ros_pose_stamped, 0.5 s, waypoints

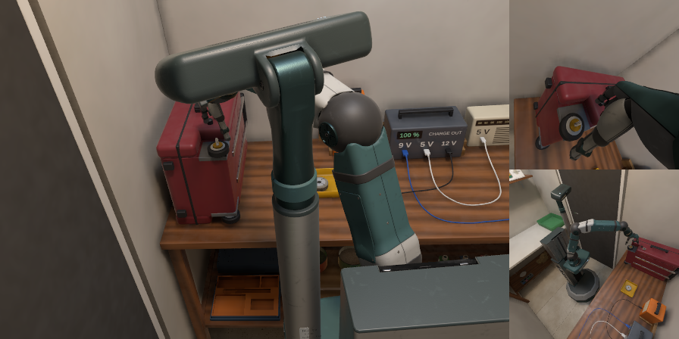R 552 333 1040, 0 0 -100, 84 54 0, 66, tips 15 -9 124, 15 102 125, 6 44 74. Base. Camera -428 194 1643, 79 4 -61, -2 -99 -10
pose: {position: {x: 0.5517, y: 0.3332, z: 1.0401}, orientation: {x: 0.478, y: 0.878, z: 0.001, w: 0.002}}
gripper: {position: 0.0665}
thumb: {thumb_x: 0.0149, thumb_y: -0.0085, thumb_z: 0.1240}
index: {index_x: 0.0153, index_y: 0.1022, index_z: 0.1248}
middle: {middle_x: 0.0062, middle_y: 0.0436, middle_z: 0.0741}
base: {forward: 0.0000, left: 0.0000, turn_left: 0.000}

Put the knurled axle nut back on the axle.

pose: {position: {x: 0.5918, y: 0.3355, z: 1.0435}, orientation: {x: 0.492, y: 0.871, z: 0.000, w: 0.002}}
gripper: {position: 0.0325}
thumb: {thumb_x: 0.0150, thumb_y: 0.0160, thumb_z: 0.1249}
index: {index_x: 0.0154, index_y: 0.0791, index_z: 0.1258}
middle: {middle_x: 0.0062, middle_y: 0.0437, middle_z: 0.0743}
base: {forward: -0.0001, left: 0.0000, turn_left: 0.000}
